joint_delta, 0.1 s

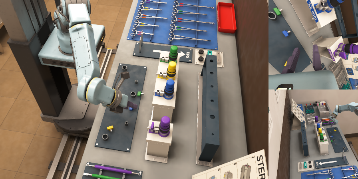R joints 53 45 -11 72 31 86 -11, 495 -477 133, 64 30 -71, 77 -25 59, 38. Torso joints 492. Base. Camera 607 -1026 917, -12 62 -77, 98 19 0

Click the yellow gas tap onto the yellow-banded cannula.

R461474461533395414434500 B500500500
